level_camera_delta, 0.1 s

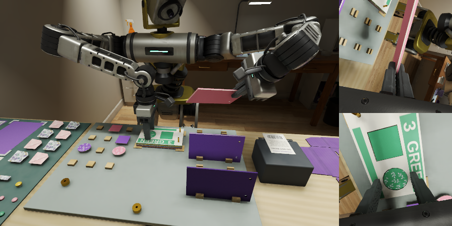R -82 406 581, 0 100 0, -13 0 -99, 53. L 194 239 534, -28 72 63, -6 -67 74, 3. Base. Camera 445, -1 49 87, 100 2 0

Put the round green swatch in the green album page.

R500500500500500500505 L500500500500500500497 B500500500
